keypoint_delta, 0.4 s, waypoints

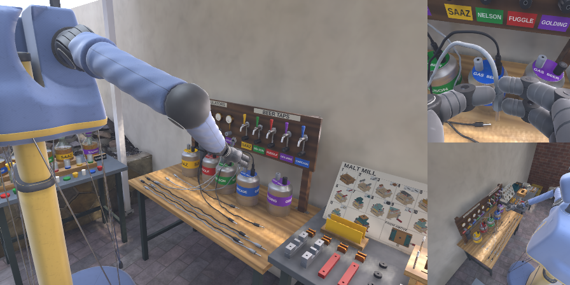R 156 530 1312, 50 55 66, 79 1 -61, 5, tips 0 -16 159, 15 8 160, -15 15 161. Base. Camera 845, 1 31 95, 100 -2 0

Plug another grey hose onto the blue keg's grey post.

R456519570566444481551444479t500523483i500480487m500479488 B500500500
